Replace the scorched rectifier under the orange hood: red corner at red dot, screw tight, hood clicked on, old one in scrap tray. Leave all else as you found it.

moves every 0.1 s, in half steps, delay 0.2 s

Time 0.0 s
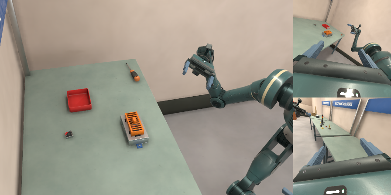C539 R560684504472506404413457522110e606749556 L618683386442507581577473558110e702730360

hold
R500496500 L500496500
R500488500e500488500 L500488500e500488500
R500476500e501474498 L500474500e500474500
R500464500e501462498 L500462500e500462500
R500454500e498454501 L500454500e498456499
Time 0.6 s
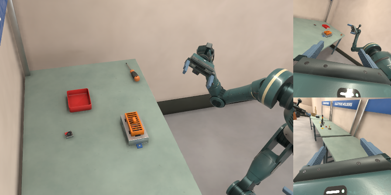C539 R560680504472506404413457522110e606746556 L618679386442507581577473558110e702727360

R500446500e494450505 L500448500e496452499
R500452500e497454503 L500452500e498454499
R500458500e500458500 L500458500e500458500
R500460500e502460499 L500460500e502460501
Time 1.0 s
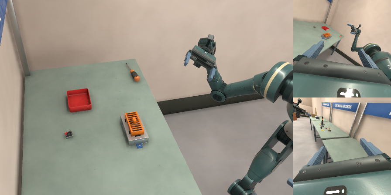C539 R560670504472507404413457522110e605736557 L618668386442508581577473558110e701717360

R500456500e500456500 L500456500e500456500
R500456500e500456500 L500456500e500456500
R500456500e500458500 L500458500e500456500
R500460500e500458500 L500460500e502458501
